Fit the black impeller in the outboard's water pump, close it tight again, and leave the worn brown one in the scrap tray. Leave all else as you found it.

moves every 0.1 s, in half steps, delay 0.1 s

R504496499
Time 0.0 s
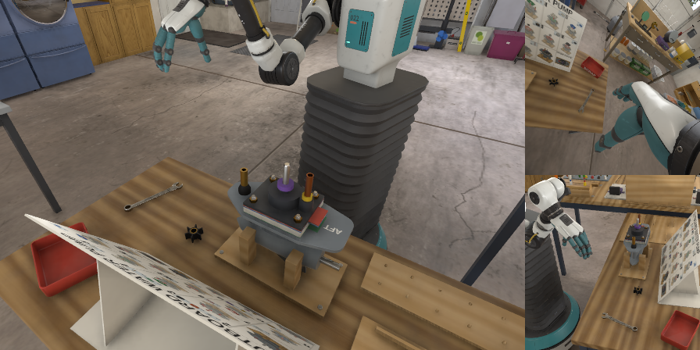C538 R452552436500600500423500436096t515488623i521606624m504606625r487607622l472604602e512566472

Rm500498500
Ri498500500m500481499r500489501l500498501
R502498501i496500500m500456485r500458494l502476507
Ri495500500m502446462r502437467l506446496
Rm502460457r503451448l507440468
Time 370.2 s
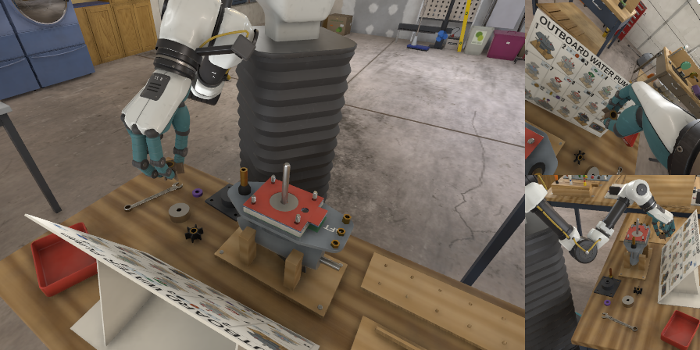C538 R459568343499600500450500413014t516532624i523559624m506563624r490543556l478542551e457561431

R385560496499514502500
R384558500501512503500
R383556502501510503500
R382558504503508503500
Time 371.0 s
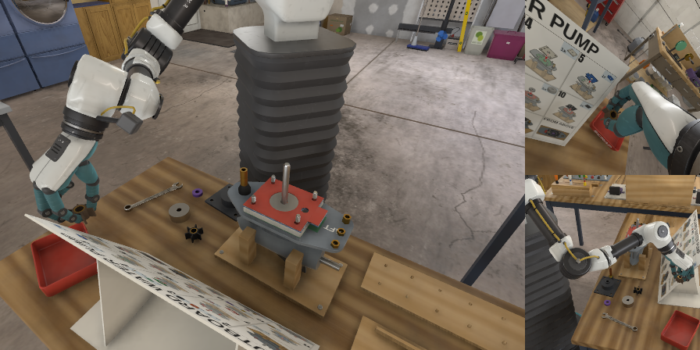C538 R415594343497600503441501419014t516532624i523559624m506563624r490543556l478542551e426548444

R411594520499496497500
R419596527499494497500
R428596532496492499500
R448584529496492499500
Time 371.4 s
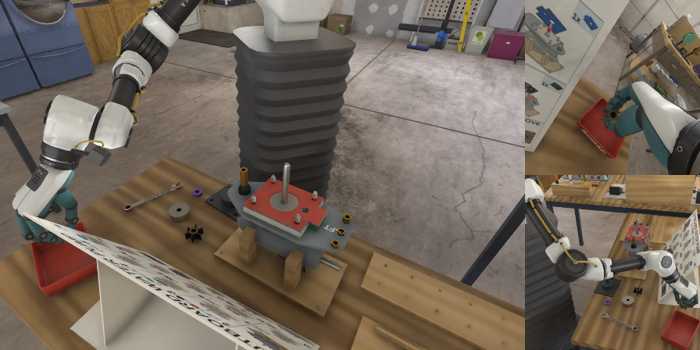C538 R399612348499600502444502417014t516532624i523559624m506563624r490543556l478542551e424548447

R469568521494494498500
R488540511
hold
hold
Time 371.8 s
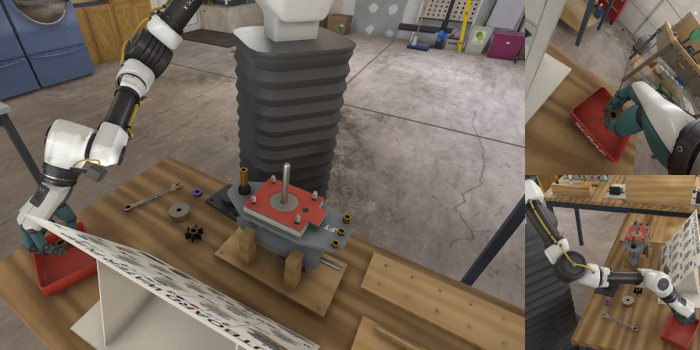C538 R394622350501600500447500415014t516532624i523559624m506563624r490543556l478542551e427551447

Rt499517494m500486494
hold
hold
R501514503
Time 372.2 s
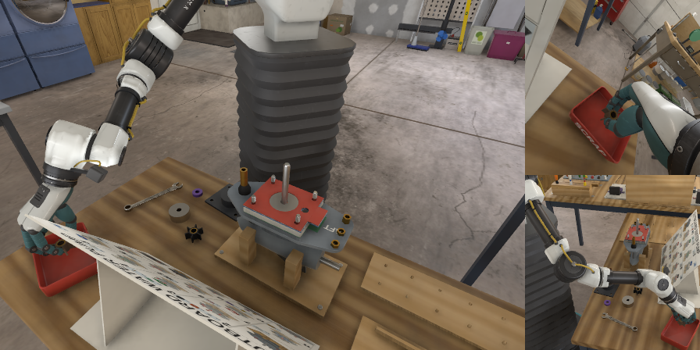C538 R394622350500600500447500415014t516532624i523559624m506563625r490543556l478542551e427551447

R501532503
R504544501
R504540501
R504532501
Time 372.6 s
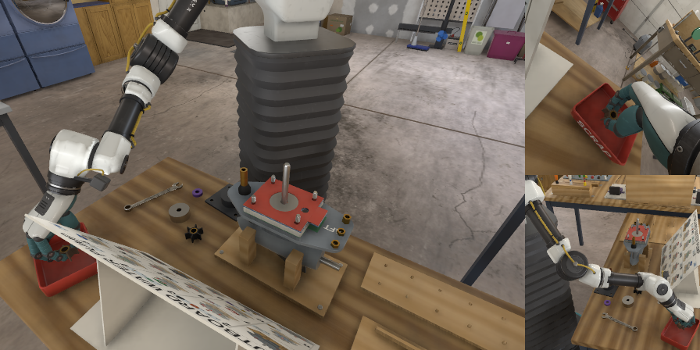C538 R394629350501600500447500415014t515532624i523559624m506563625r490543556l478542551e432554444

R502524501
R502512501
Rt499512496i500498499m500490495
Rt500504499i500499500m500496499
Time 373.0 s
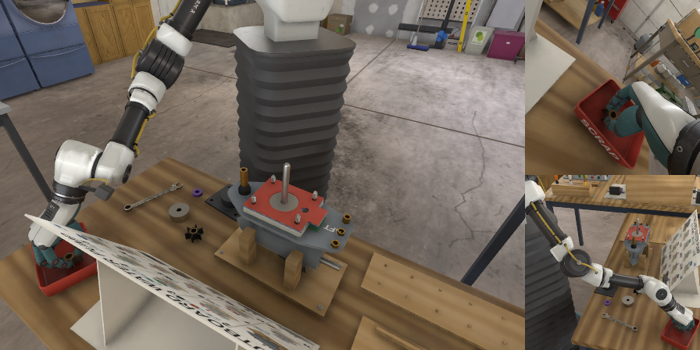C538 R394633350500600500447500415014t515532624i523559624m506563625r490543556l478542551e435555441

Rt500499500i500501500m500501500
Rt500497500i500504500m500503500
Rt500496500i500506500m500505500
Rt500493500i500509501m500507500r500498503l501498502
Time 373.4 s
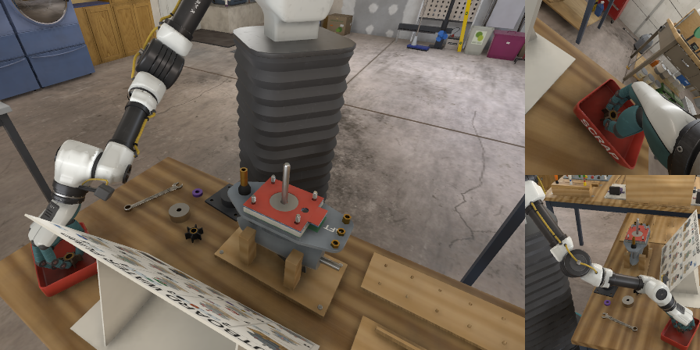C538 R394633350500600500447500415021t515529624i523563624m506567625r490543556l478542551e435555441

Rm500504500r500499503l500499503
Rt500497500m500501500r500498507l501498505
Rr500499505l500499503
Rr500500504
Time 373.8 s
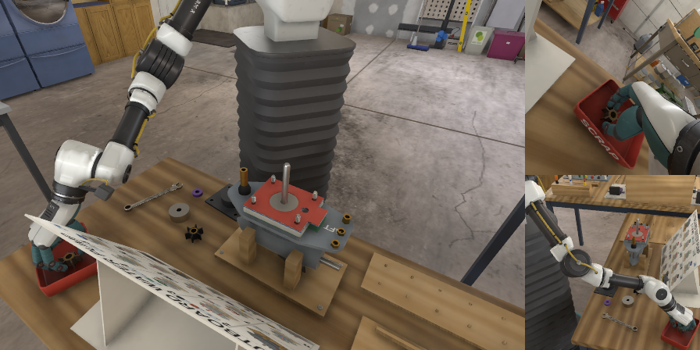C538 R394633350500600500447500415032t515523624i523569625m506570625r490541563l479540556e435555441

Rr500500502l500500502
Rr500500502
hold
Rr500499501l500500502
R503482503t500488500i500513500m500512500
R503458503t500487500r500500501
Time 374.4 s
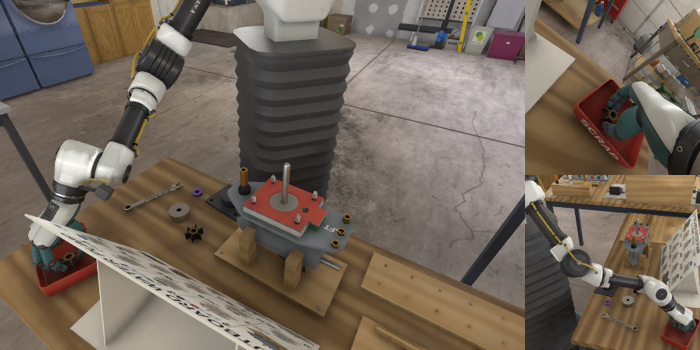C538 R394632350500600500447500416037t515521624i523573626m506573625r490540566l478540559e434555442

R503440503499498502500m500510500l501499501
R503438503502496501500
R514452509504488501500
R529472514509474505500
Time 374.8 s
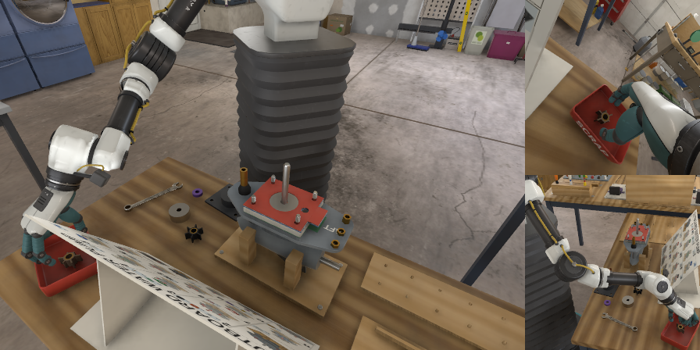C538 R395622351499600501449500414057t515511624i523582625m506583625r490540566l479539560e427551447

R555492530513456506500
R582502543519438507500
R602510559520428505500
R615516565519424500500
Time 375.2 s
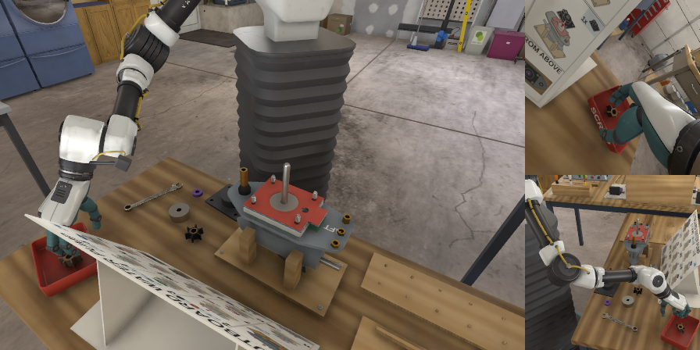C538 R408622358493599510482508402057t515511624i523582625m506583625r490540566l479539560e422549455

R623522566516426495500
R630520560511430491500
R634516546505434487500
R636508530497440484500
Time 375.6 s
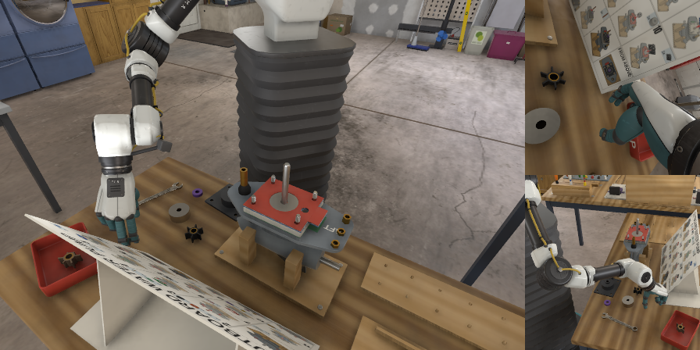C538 R428626368491599514522515404057t515511624i523582625m506583625r490540566l479539560e421549460

R636502517489442482500
R627494506485446482500
R601496501486454487500
R570500499488466492500
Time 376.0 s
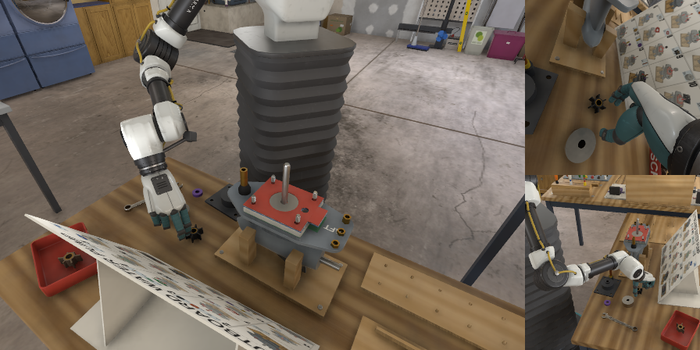C538 R454627371498600504560504420057t515511624i523582625m506583625r490540566l479539560e427556464

R539504499491480495500
R517502500
hold
hold
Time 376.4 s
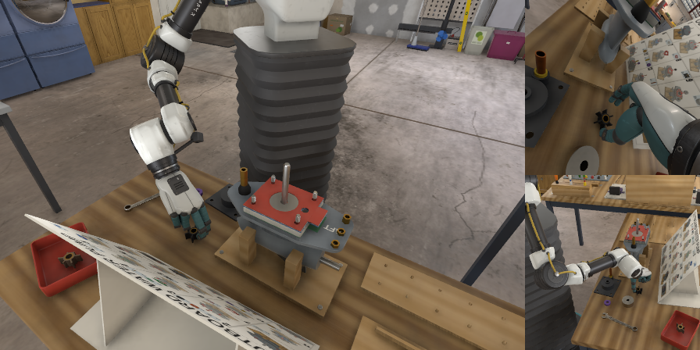C538 R459628371500600500567500426057t515511624i523582625m506583625r490540566l479539560e429558464

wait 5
R501514503
R501528503502502501500
R502534505
R503526503500502500500
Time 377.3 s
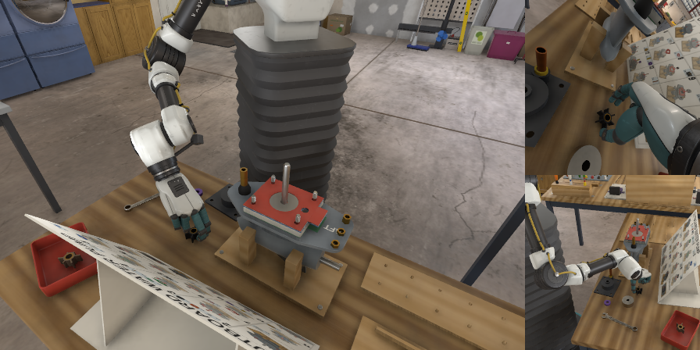C538 R459630371500600500567500425057t515511624i523582625m506583625r490540566l479539560e431559464

R501516503
Rt500507500i500494500m500494500
Rt500513500i500488500m500488500
Rt500513500i500488500m500488500
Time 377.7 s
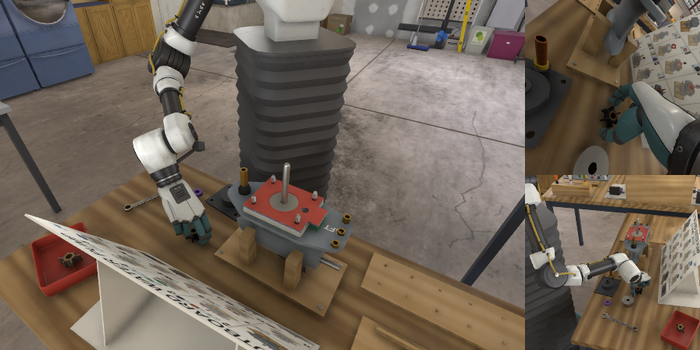C538 R459634372500600500566500425050t515514624i523579625m506580625r490540566l479539560e433561464

Rt500511500i500488500m500488500
Rt500509500i500489500m500489500
Rt500508500i500494500m500495500
Rt500503500i500496500m500496500
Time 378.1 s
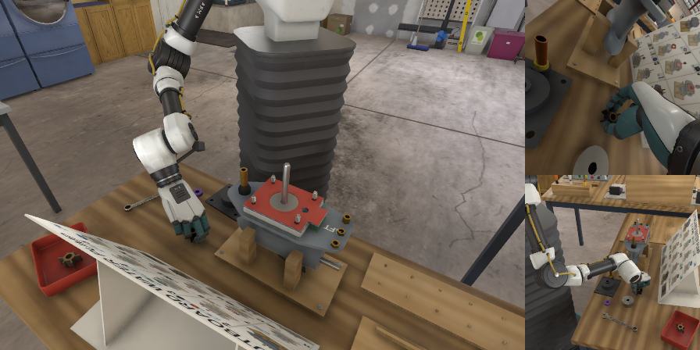C538 R459634372500600500566500425021t515528624i523563626m506564625r490540566l479539560e433561464

Rt500505499i500496499m500496499l500500499
Rt502520493i499489496m499488495r500500497l500500498
Rt504533485i497483493m499483492l501500497
Rt503528487i498487494m499485492r500500497
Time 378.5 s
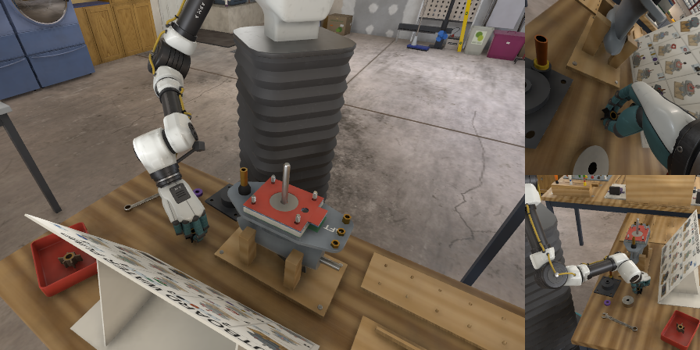C538 R459634372500600500566500425010t516534623i523558624m506561624r490540565l479539559e433561464

Rt502523490i498487495m499487494r500500497l501500497
Rt501519493m500489496
Rt501516494i499491497m500491496r500500497l500500498
Rt500512496i499493498m500494498r500500497l500500498
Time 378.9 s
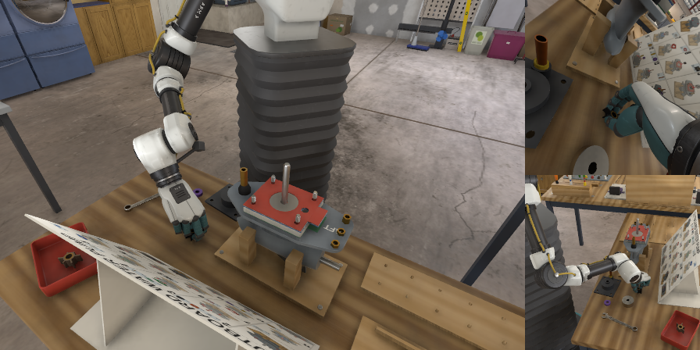C538 R459634372500600500566500425007t516535623i523557624m506559624r491540561l480539555e433561464

Rt500507498i499496499m500496498l500500498
Rt499504499i499498499m500497499r499501497l500501498
Rt499502499i500499499m500498499
R503498499t499500500i500499500m500499500l500501499
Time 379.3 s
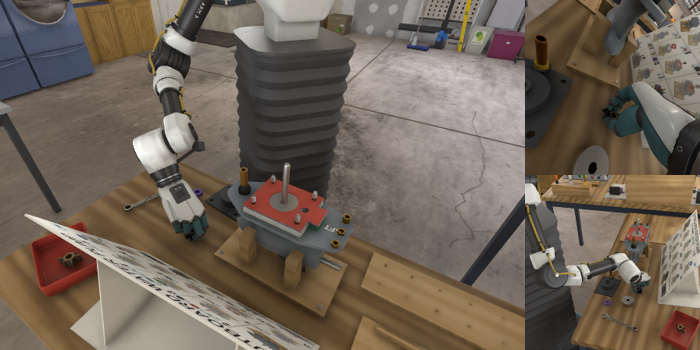C538 R459634372500600500566500425010t515534624i523557624m506560625r490541558l479540553e433561464

Rt499500500i500500501r500502500l500501500
Rt500504499i500498500m500497499
Ri500499500m500497499l500501500
Rt500503500
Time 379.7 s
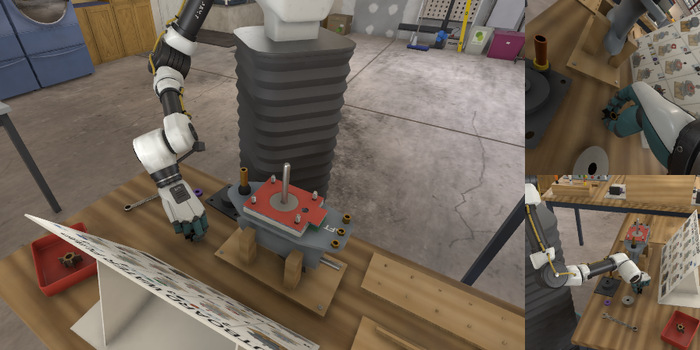C538 R459634371500600500566500425012t515532624i523557625m506560625r490542558l478541552e434561463

Rr500499501l500500501
R502484501t499502500m500498500r500499502l501499502
R502462501t499501500m500499500r500499503l501499503
R503454499r500499503
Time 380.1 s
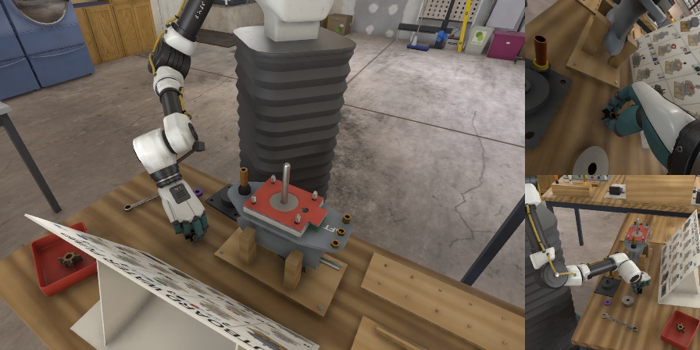C538 R459633371500600500566500425012t515532624i523557625m506560626r490541559l479540554e432559464

R503468499t500501499i500501500l500500502
Rt500501499r500500502
Rr500500502l500499502
hold
